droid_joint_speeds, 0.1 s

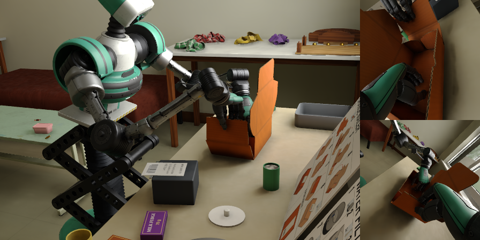R joints 60 31 -18 90 88 -98 -53, 553 -152 871, 1 21 -98, 4 98 21, 0, tips 15 39 124, 21 50 125, 4 51 124, -12 51 122, -28 52 110. L joints 56 29 -42 101 57 -75 -12, 553 42 757, -1 0 -100, -54 84 0, 19, tips 15 -29 124, 21 -63 125, 4 -63 125, -13 -66 121, -28 -68 109. Torso joints 138. Base. Camera 911 -1264 1311, -39 85 -34, 92 40 -6

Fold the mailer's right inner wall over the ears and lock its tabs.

[0.30, -0.20, -0.33, -0.02, -0.26, -0.05, 0.27, 1.00, 0.000, 0.000, 0.000, 0.000, 0.000, 0.000, 0.000, 0.000, 0.000, 0.000, 0.000, 0.000, 0.000, 0.000, 0.000, 0.00, -0.01, 0.00, -0.01, 0.00, 0.00, 0.00, 0.89, -0.005, 0.067, 0.017, 0.000, -0.030, 0.007, 0.000, -0.013, 0.002, 0.000, 0.000, 0.000, 0.000, 0.000, 0.000, 0.000, 0.000, 0.000, 0.00]
